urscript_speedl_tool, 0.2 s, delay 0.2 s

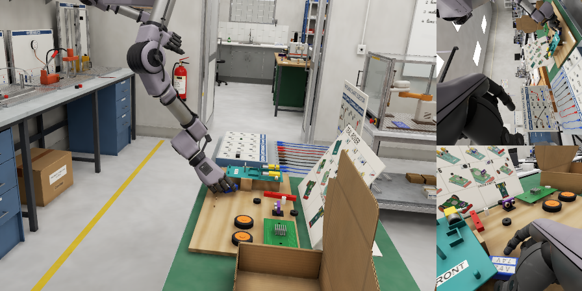R 66 565 1250, 52 77 37, 50 8 -86, 26, tips 15 18 124, 23 75 125, 5 44 74, -11 40 66, -27 38 60. L -174 167 1969, 86 50 12, -30 30 90, 23, tips 15 -20 124, 23 -73 126, 5 -43 74, -11 -40 66, -27 -37 59. Base. Camera 597, 2 31 95, 100 -6 0

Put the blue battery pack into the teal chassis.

speedl(in_tool([0.000, 0.000, 0.000, 0.00, 0.00, 0.00]), a=5) # right
rq_move(206) # right
set_thumb([0.000, 0.005, 0.000]) # right
set_index([-0.001, -0.010, 0.000]) # right
set_middle([0.000, 0.000, 0.000]) # right
set_ring([0.000, 0.000, 0.000]) # right
set_little([0.000, 0.000, 0.000]) # right
speedl(in_tool([0.000, 0.000, 0.000, 0.00, 0.00, 0.00]), a=5) # left
rq_move(196) # left
set_thumb([0.000, 0.000, 0.000]) # left
set_index([0.000, 0.000, 0.000]) # left
set_middle([0.000, 0.000, 0.000]) # left
set_ring([0.000, 0.000, 0.000]) # left
set_little([0.000, 0.000, 0.000]) # left
set_base([0.000, 0.000, 0.00])
